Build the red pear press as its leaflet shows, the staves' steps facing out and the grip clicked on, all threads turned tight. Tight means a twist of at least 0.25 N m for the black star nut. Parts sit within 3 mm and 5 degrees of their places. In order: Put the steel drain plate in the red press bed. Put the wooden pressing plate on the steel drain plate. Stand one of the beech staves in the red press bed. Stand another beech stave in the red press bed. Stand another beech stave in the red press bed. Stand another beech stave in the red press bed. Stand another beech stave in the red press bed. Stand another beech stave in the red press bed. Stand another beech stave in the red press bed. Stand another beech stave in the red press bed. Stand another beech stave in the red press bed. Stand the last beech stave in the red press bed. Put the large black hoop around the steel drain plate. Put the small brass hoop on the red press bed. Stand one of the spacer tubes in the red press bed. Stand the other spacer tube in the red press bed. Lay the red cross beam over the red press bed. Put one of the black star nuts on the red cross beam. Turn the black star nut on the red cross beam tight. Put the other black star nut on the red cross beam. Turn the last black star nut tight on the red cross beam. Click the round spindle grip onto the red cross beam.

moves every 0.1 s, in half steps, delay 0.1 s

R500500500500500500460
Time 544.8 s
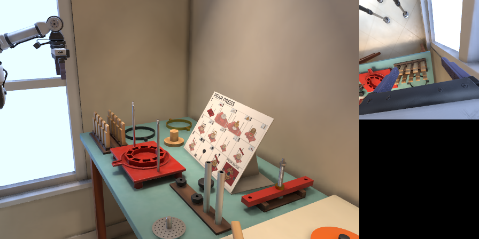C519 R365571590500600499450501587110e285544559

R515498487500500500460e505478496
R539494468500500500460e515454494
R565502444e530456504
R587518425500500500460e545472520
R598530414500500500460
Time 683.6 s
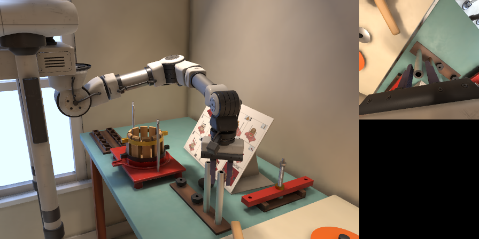C519 R529614432500600500402500520024e495547517

hold
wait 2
R500466500
R500428500
R495392506
R489376513
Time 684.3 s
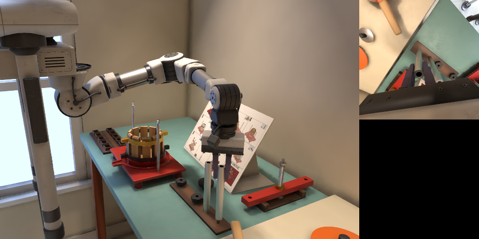C519 R529607432500600500402500520020e494544517

R484368523
R480368531
R477372536
R470380542e475472522
R458406562501500502500e472492546
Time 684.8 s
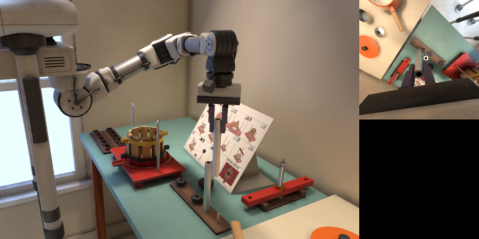C519 R525574439501600500402501520020e487528520

R446434588e456496571
R435454606
R430462612
R429466614e414494591
R429466614e408496585
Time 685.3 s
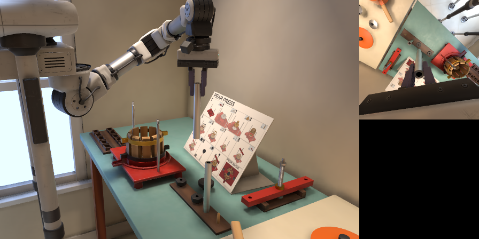C519 R511556462501600499402501520020e473527539

R427466615
R427468615e405516573
R430474618e386506566
R430478620e364494556
R435486623e353494545
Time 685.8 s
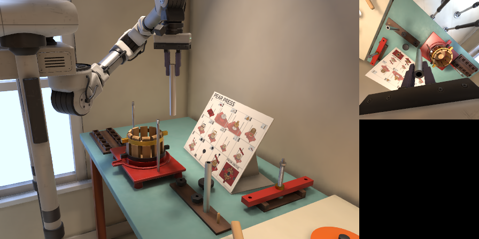C519 R493547492501600499402501520020e447528559

R443494627e351498532
R443500629e349500518
R436502625501500502500e344496501
R424504618e346496486
R416504614502498501500e352502476
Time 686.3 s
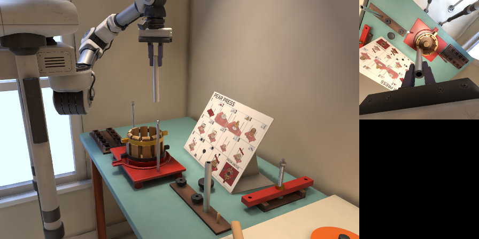C519 R477545524501600499402501520020e408528567

R411506611e363506466
R414510606e378510460
R430520591e403506459
R452532572e427500463
R475528543e458498477
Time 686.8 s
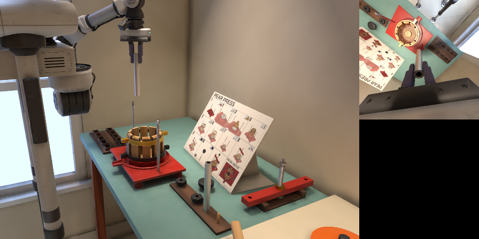C519 R454548552500600500402500520020e372529556

R490518517e483502492
R499508504e496504499
hold
hold
hold
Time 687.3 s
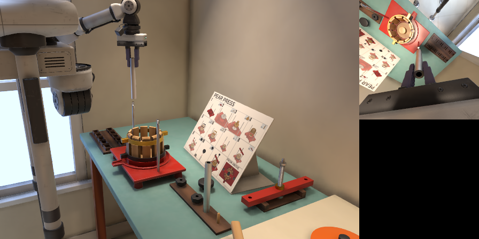C519 R452552556500600500402500520020e369529555

R500500500
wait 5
R498502494
R496504487
R496504485
R496502485
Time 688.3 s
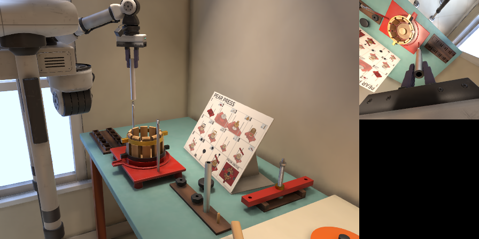C519 R452553555500600500402500520020e369530555

R497502490
R498504494
R499510496
R499518498
R500522500
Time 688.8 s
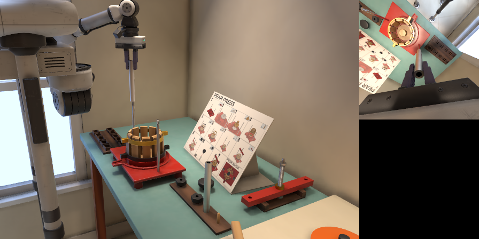C519 R451555553500600500402500519020e368530555

R500526500
R501536502
R502544501
R503542503499502502500
hold
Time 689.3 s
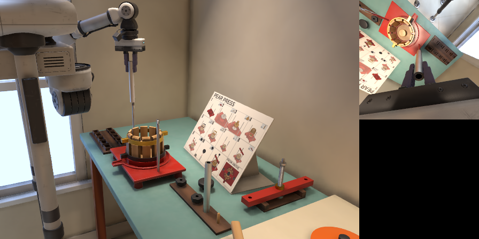C519 R451558552501600501402500519020e367532555

hold
hold
R500530500e492510500
R498560501e486524502
R498580501e482530501
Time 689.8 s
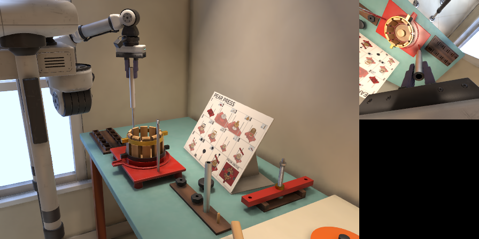C519 R451565553500600500402500520020e366535556

R498586501e478510490
R498590501e478508490
R498592501e487522499
R496592501e491534507
R496592499
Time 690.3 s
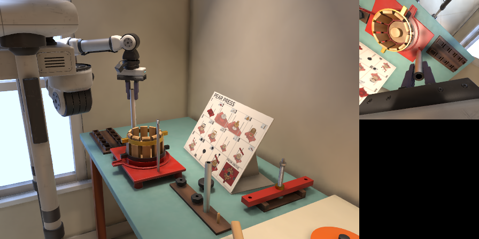C519 R452588553501600500402501520020e362541555

R496582499
R495570497
R495550497
R495532497
R495516497
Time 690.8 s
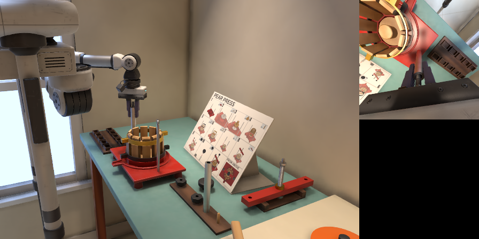C519 R452606553500600500402500520020e361549557

hold
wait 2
R495502497
hold
R495502497
hold
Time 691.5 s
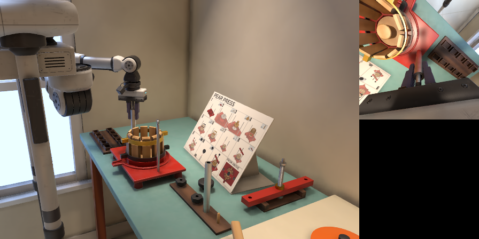C519 R452607553501600500402501520020e361550558

hold
R495502497501500502516
hold
hold
hold
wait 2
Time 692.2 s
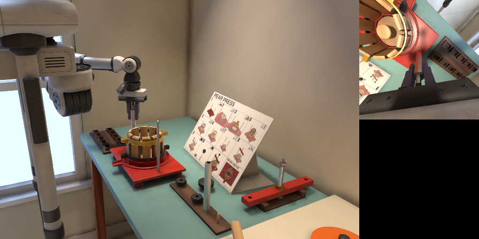C519 R452608553500600499402500520021e361550558

hold
hold
hold
R500498500
hold
hold
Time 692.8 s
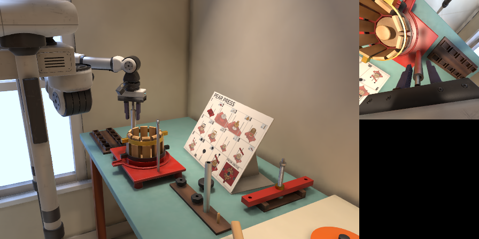C519 R451608552500600500402500520036e361550558

hold
R500466500
R502428499500500500506
R504394499500498500500
R512386497500492500500
R542412486500470500500e544428502
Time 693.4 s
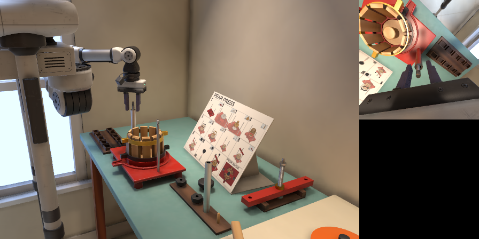C519 R451595553500600500402500519036e361544556

R578454473499446498500e578440523
R604500464499430498500e607470546
R610530462499424498500e620502557
R591540470500436500500e606522551
R564534477499454498500e576526534
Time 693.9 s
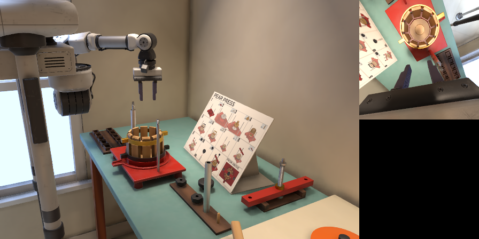C519 R471585546500600500404500472042e382534564

R534520488499476498500
hold
hold
hold
hold
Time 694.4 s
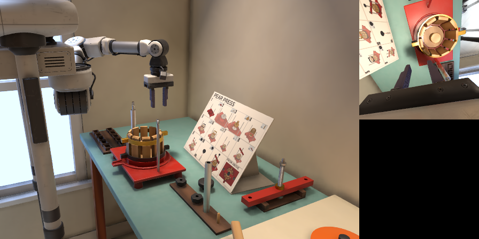C519 R480590543500600500412500453042e393537568

hold
B499498500
B499495500
B499490500
B498486500
B498481500
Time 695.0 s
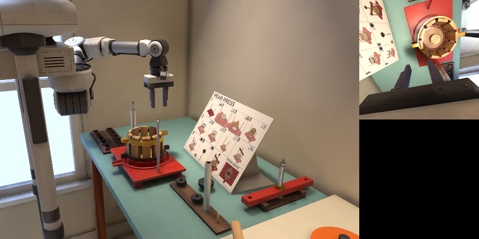C519 R480590541500600500412500453042e393537567

R499500498 B497478500
B497474500
B496471500
B496467500
B496465500
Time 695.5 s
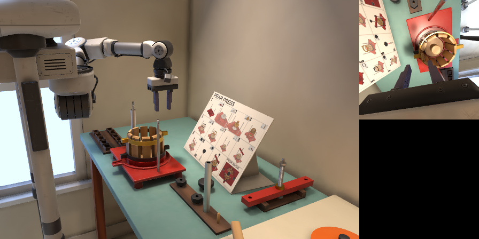C519 R485590530500600500412500453042e398537555

B496462500
B496460500
B495458500
B495457500
B494455500
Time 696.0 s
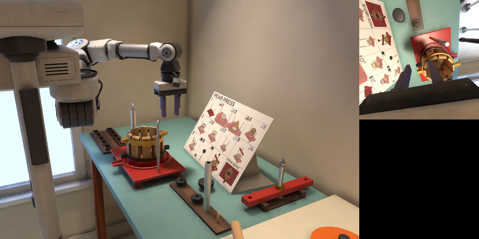C519 R493590511500600500412500453042e406537537

B495454500
B495454500
B495454500
B494455500
R500500500 B494456500
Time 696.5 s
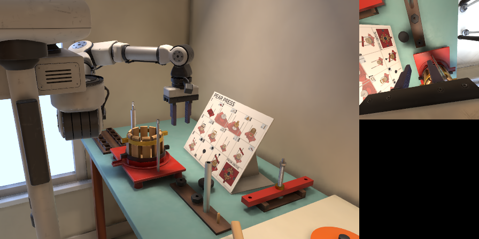C519 R504590487500600500412500453042e418537510

B495457500
B495458500
B495460500
B496462500
B496465500
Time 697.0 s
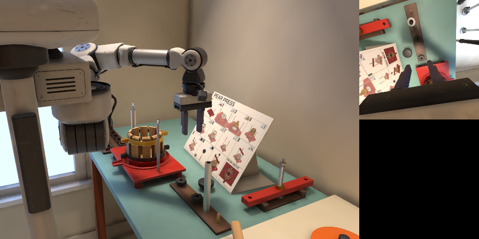C519 R512590468500600500412500453042e425537494

B496467500
B496471500
B497474500
B498478500
B498482500
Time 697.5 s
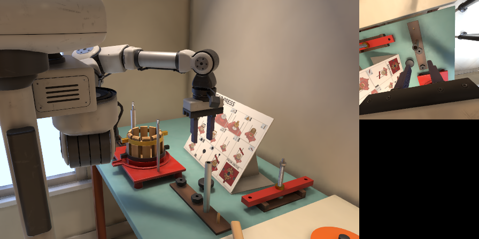C519 R518590453500600500412500453042e431537479

B498486500
B499490500
B500494500
hold
hold
